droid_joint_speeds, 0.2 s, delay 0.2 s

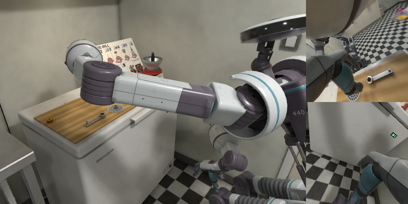R joints 93 -2 -131 130 -164 115 -44, 249 131 521, 0 0 -100, 100 8 0, 119, tips 21 -14 152, 30 130 154, 6 130 155. L joints 156 61 -120 81 131 -115 -133, 656 496 958, 1 -1 -100, 90 43 0, 44, tips 21 -26 153, 34 -90 155, 9 -91 155. Torso joints 268. Base. Camera -236 824 1428, 72 -51 -47, -57 -82 1

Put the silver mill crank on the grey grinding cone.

[0.00, -0.01, 0.00, 0.00, 0.00, 0.01, 0.00, 0.00, 0.000, 0.000, 0.000, 0.000, 0.000, 0.000, 0.000, 0.000, 0.000, -0.05, 0.04, 0.02, 0.04, -0.05, 0.02, -0.04, 0.63, 0.000, 0.000, 0.000, 0.000, 0.000, 0.000, 0.000, 0.000, 0.000, -0.001, 0.000, 0.000, 0.00]
